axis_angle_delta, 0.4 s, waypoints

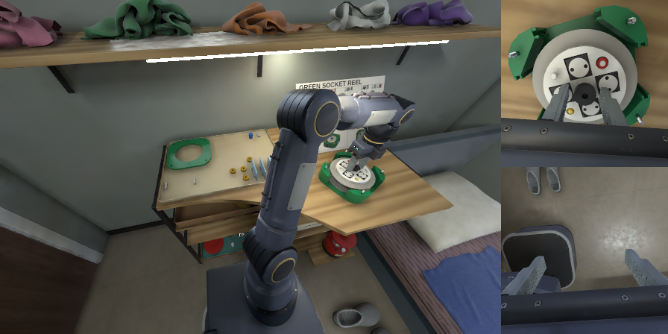R 329 -348 842, 0 0 -100, 0 -100 0, 110. L 451 414 859, 1 0 -100, 99 12 1, 42. Base. Head 78 47. Camera -12 78 1309, 14 67 -73, 98 -20 0

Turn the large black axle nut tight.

right position: 0.0 0.0 0.0; rotation: 0.31 -0.95 0.04 0.1
left position: 0.0 0.1 0.0; rotation: -0.01 0.00 1.00 50.2
base: 0.0 0.0 0.0
head: -0.1 0.0
